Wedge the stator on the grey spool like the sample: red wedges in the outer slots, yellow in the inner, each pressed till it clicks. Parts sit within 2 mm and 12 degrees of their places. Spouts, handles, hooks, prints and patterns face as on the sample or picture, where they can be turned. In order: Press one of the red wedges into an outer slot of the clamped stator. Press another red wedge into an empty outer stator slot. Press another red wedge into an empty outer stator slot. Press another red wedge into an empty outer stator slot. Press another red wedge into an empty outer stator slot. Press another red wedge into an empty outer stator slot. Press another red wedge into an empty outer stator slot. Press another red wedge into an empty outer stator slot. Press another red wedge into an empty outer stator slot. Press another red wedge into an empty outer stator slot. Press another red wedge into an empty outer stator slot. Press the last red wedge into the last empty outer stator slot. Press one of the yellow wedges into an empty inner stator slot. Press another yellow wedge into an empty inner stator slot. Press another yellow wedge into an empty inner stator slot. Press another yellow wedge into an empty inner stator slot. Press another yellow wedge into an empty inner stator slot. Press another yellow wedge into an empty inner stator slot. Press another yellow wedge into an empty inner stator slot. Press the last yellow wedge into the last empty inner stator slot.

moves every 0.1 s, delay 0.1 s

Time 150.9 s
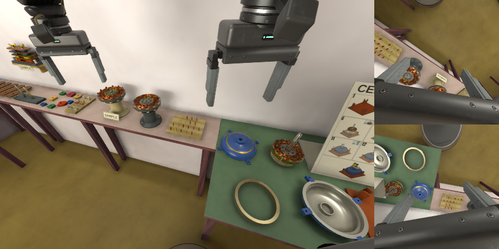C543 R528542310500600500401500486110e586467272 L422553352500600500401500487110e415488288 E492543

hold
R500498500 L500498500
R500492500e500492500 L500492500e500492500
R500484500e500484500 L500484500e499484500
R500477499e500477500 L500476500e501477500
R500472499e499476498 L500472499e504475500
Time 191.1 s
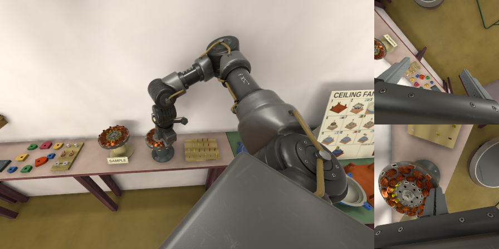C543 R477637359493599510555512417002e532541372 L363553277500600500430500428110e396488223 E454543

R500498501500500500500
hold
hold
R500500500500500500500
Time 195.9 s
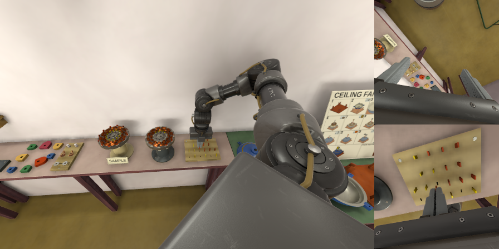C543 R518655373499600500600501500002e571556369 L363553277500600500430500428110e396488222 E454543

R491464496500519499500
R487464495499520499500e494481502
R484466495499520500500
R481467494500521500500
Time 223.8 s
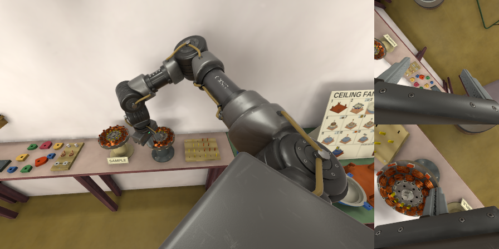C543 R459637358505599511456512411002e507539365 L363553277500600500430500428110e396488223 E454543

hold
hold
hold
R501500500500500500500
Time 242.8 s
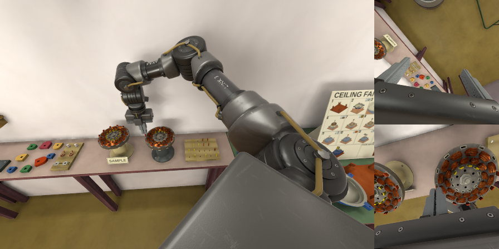C543 R449630373500600500600500506002e506540365 L363553277500600500430500428110e396488223 E454543

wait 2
R501500500501500500504
R501502500
R500504500500500499500
R500505500500500498500
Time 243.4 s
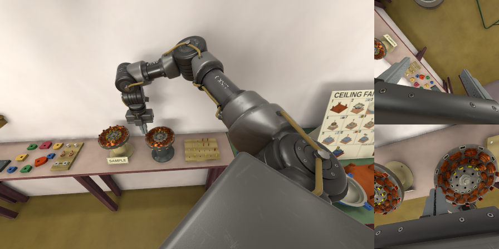C543 R449631373501600500600499506002e505540365 L363553277500600500430500428110e396488223 E454543

R500505500500500497500
R500506500500500497500
R500506499500500497500
R501506499500500497500
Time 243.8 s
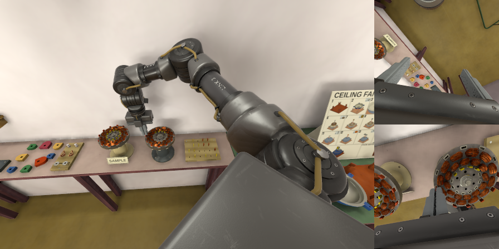C543 R449633373505600500600495507002e502541363 L363553277500600500430500428110e396488223 E454543

R501506500501500497500
R501507500500500497500
R500507500500500497500
R501506500500500497500
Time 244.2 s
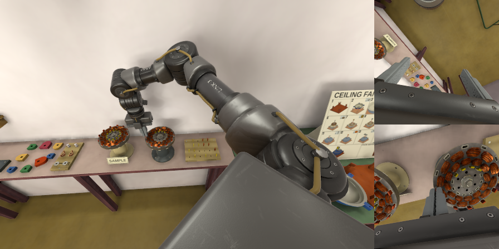C543 R449636373508600500599492506002e499543362 L363553277500600500430500428110e396488223 E454543

R501506500
R501506500501500498500
R501508500500500498500
R501508500500500498500
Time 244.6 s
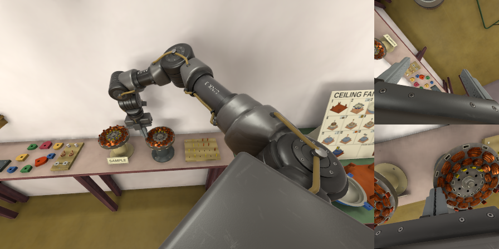C543 R449637373510599501599489506002e496544361 L363553277500600500430500428110e396488223 E454543

R501507500
R501504500
R501502500
R501499500499500499500
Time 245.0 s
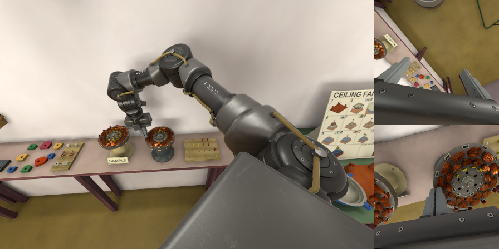C543 R449637373511599501599489507002e496544361 L363553277500600500430500428110e396488223 E454543

R501498500
hold
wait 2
R501499499500500500500
hold
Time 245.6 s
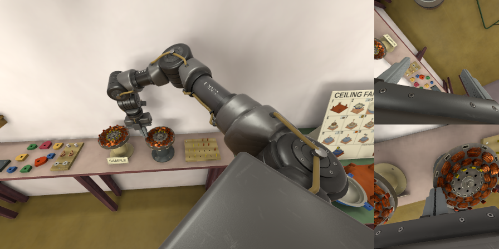C543 R449637373511599501599489507002e496544360 L363553277500600500430500428110e396488222 E454543

hold
hold
R501499500500500499512
hold
hold
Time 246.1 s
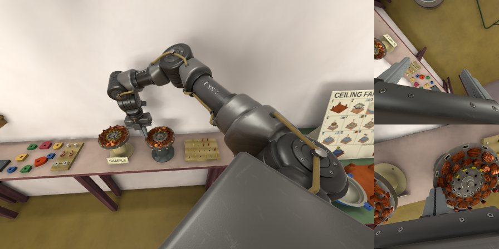C543 R449637373511599501599488507004e496544360 L363553277500600500430500428110e396488222 E454543

R500500499
R500498499
R501493500
R507486501e508485502
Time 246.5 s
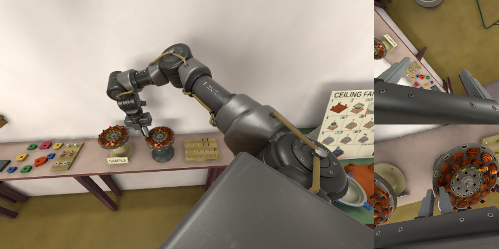C543 R449636373512599501599488507014e496543360 L363553277500600500430500428110e396488222 E454543

R521480501e521476507
R536479501500500501500
R549485501
R556493502500500502500
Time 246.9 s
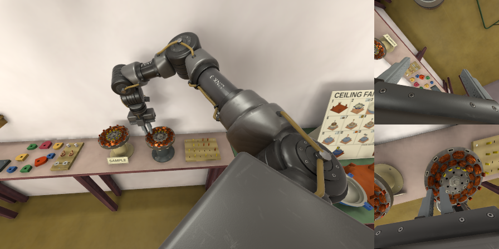C543 R459629373511599501599489507014e510535365 L363553277500600500430500428110e397488223 E454543

R559499502500500502500
R558503502499500502500
R557507501499500502500
R557510501e558506506
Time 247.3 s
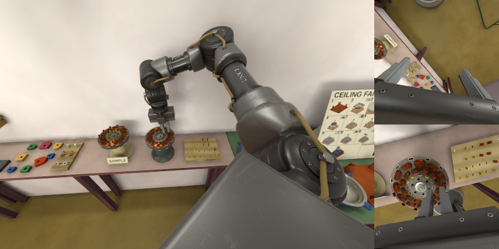C543 R482629374508600501599492507014e535535371 L363553277500600500430500428110e396488222 E454543

R557513501500500501500e556507502
R556515501500500502500
R555518501
R555520502499500502500
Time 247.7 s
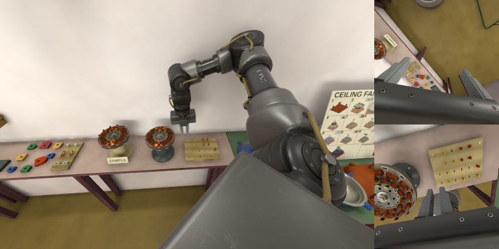C543 R507635374505600501600495507014e558539371 L363552277500600500430500428110e396488223 E454543

R553523501499500502500
R551526501500500502500
R548530501500500502500
R545534501e544529483 Le499500500
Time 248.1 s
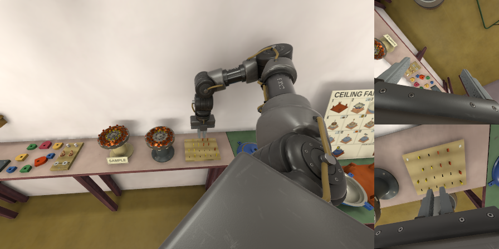C543 R525643375502600500600498507014e579548366 L363552277500600500430500428110e396488223 E454543

R539538501500500502500e534527484
R532539501e525523487 Le499501500
R520536501
R511528500
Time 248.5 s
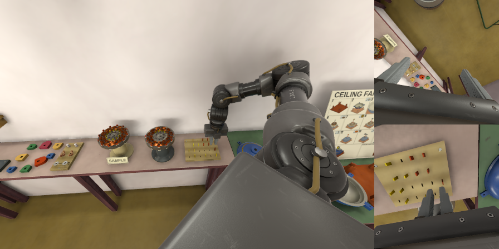C543 R540659375500600500600500507014e589558361 L363552277500600500430500428110e396488223 E454543

R504518500
R501509500
hold
R500501499
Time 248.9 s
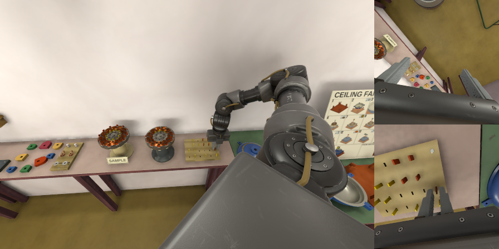C543 R542665375500600500600500507014e589559362 L363552277500600500430500428110e396488223 E454543

hold
R500500500
R499500500500501500486
hold
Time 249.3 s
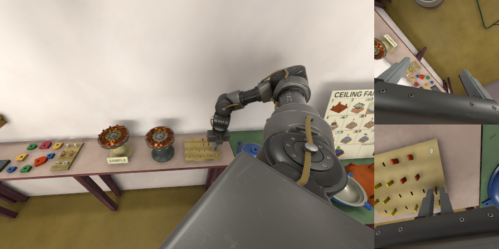C543 R542666375500600500600500506014e589559362 L363552277500600500430500428110e396488223 E454543

hold
R500499500
hold
R500496500
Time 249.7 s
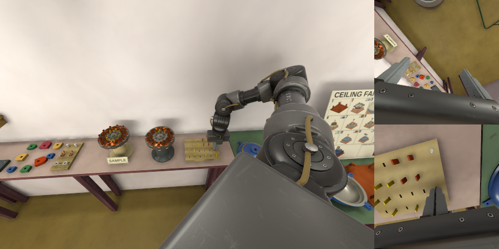C543 R542665375500600500600500506002e589559362 L363552277500600500430500428110e396488223 E454543

R499492500
R496480500
R493468500500501500500
R484458501500503500500
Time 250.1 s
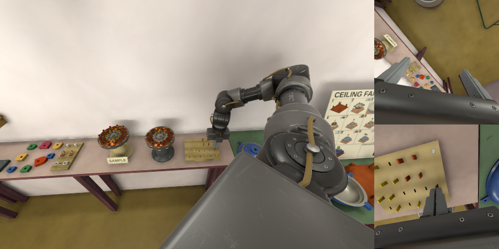C543 R540658375500600500600500506002e590557361 L363552277500600500430500428110e396488223 E454543

R474454501500505500500
R463454503500507500500
R457458503499508500500
R451463503499508499500e457477518
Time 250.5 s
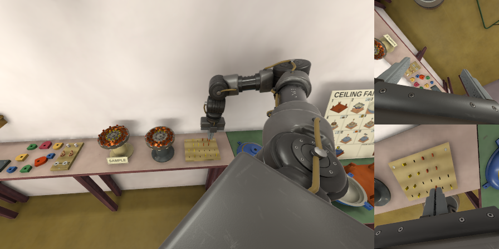C543 R527640376499600500600501497002e583552364 L363552277500600500430500428110e396488223 E454543

R448468503500508499500e451471517 Le500498499
R446471504500509500500e447467514
R444474504500508500500e447471511
R443478504500508500500e445478508
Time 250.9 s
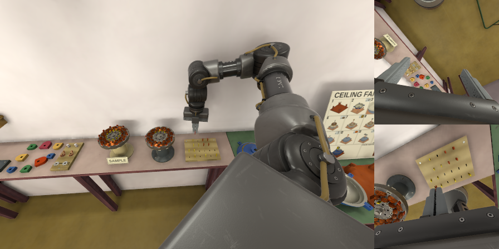C543 R506629378500600500599500485002e563541370 L363553277500600500430500428110e396488223 E454543

R441482504500508500500e443477504
R441486504500508500500e441478500
R441488504501508500500e441484497
R440492504501508501500e442493495
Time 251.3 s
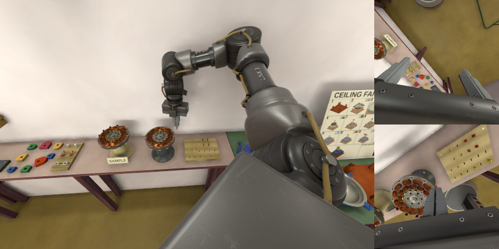C543 R483623379500600500597500474002e539533371 L363553277500600500430500428110e396488222 E454543

R440496504500508501500
R442502504500508501500
R446508503500508500500
R456515503501508500500
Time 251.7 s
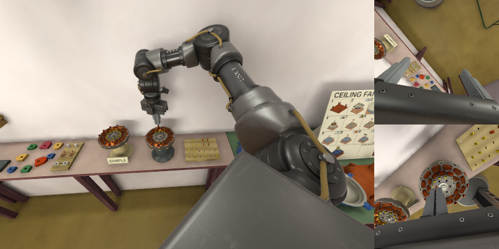C543 R460623381500600500593500463002e516534367 L363553277500600500430500428110e396488222 E454543

R469519502501508500500
R483518501
R494512501500503501500
R500506501
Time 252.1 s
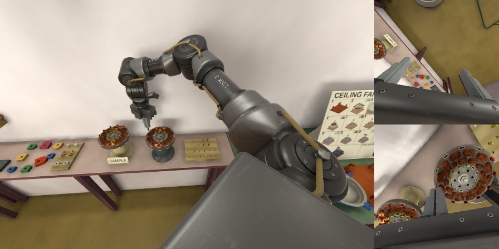C543 R451630382500600500590500456002e506540365 L363553277500600500430500428110e396488222 E454543

hold
R500500500
hold
hold
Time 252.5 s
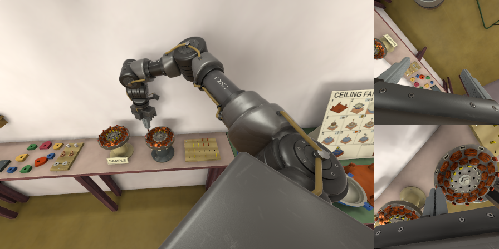C543 R451630382500600500590500456002e506540365 L363553277500600500430500428110e396488222 E454543

hold
R501500500500500500504
R501501500
R500502499
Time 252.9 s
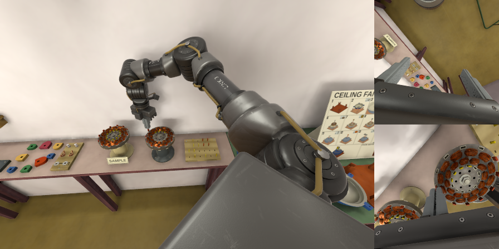C543 R451630382500600500590500456002e506540365 L363553277500600500430500428110e396488222 E454543

R500504499500500499500
R500505499499500498500
R500506500499500497500
R500506500499500497500
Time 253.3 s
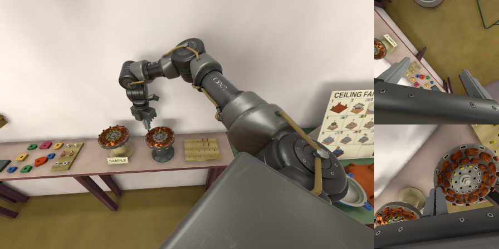C543 R451632382502600499590498456002e504542364 L363553277500600500430500428110e396488222 E454543

R500506500499500497500
R501506500498500497500
R501506500498500497500
R501506500499500497500
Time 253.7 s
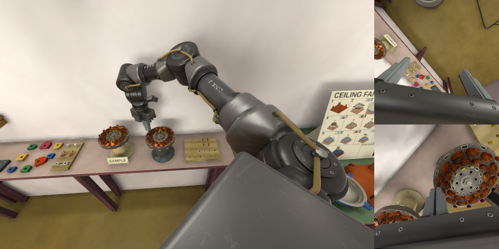C543 R451635382506600497590493456002e500544363 L363553277500600500430500428110e396488222 E454543

R500507499
R500506499499500498500
R501506500499500498500
R501506500499500498500
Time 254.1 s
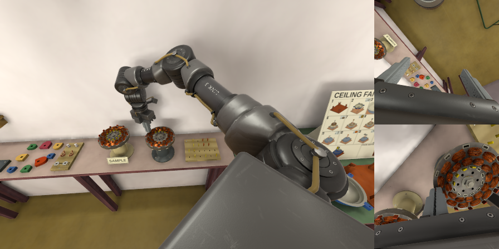C543 R450637382509600496589490456002e497545361 L363553277500600500430500428110e396488223 E454543

R501508500499500498500
R501508500499500498500
R501506500
R501503500
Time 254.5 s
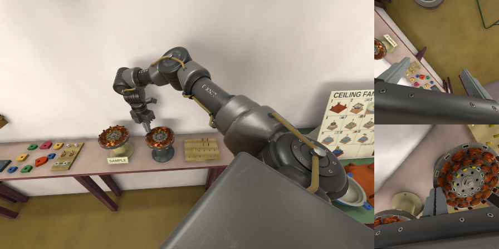C543 R450637382510599496589489456002e495546361 L363553277500600500430500428110e396488223 E454543

R501501500
R501498500
hold
hold
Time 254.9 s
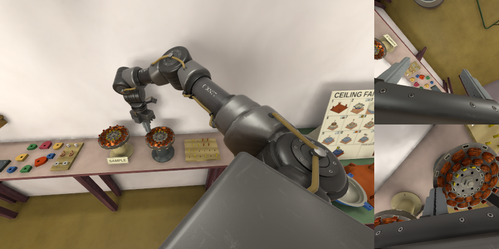C543 R451637381510599495589488456002e496546360 L363553277500600500430500428110e396488222 E454543

hold
R501498500500500499512
hold
hold
R500498499
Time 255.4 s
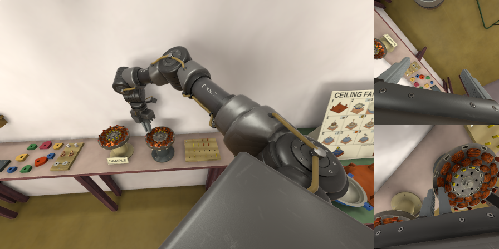C543 R451636382511599495589488456014e495546360 L363553277500600500430500428110e396488222 E454543

R500498499
R501494500
R508489500500499500500
R522483500500498501500
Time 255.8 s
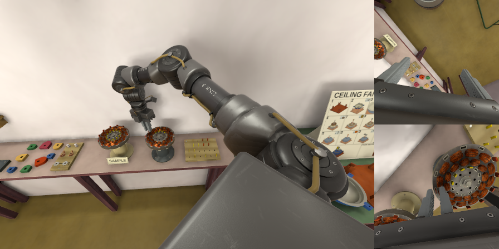C543 R453633382511599495589488457014e497544361 L363553277500600500430500428110e396488222 E454543

R536482500500496501500e545479518
R548486502500494502500e555482520
R555493502499492502500e559486518
R557499502499490502500e563493516
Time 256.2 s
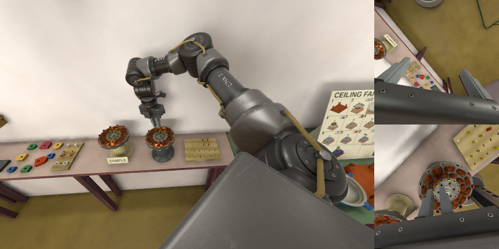C543 R469629382509600496593490464014e517537368 L363553277500600500430500428110e396488223 E454543

R556504501500490502500e561498512
R555508501500490502500
R554511501500490502500
R554515501500490502500
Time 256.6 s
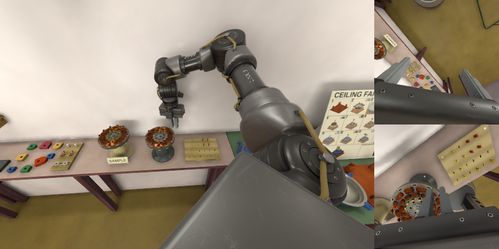C543 R491631383506600497597493477014e541537372 L363553277500600500430500428110e396488223 E454543

R553520501500490502500
R551524501500490503500
R548529501500490503500
R544534501501490502500e542524494
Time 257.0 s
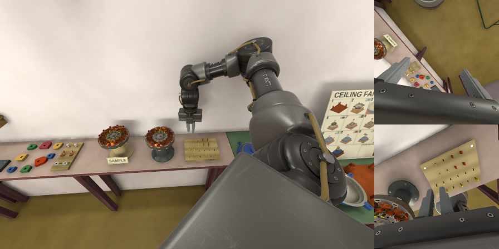C543 R514642383502600498600498493014e562544371 L363553277500600500430500428110e396488223 E454543

R538539501501490502500e536532493
R530542501501491502500
R522542501501492502500e517527495 Le501502501
R513537501501494501500e507523497
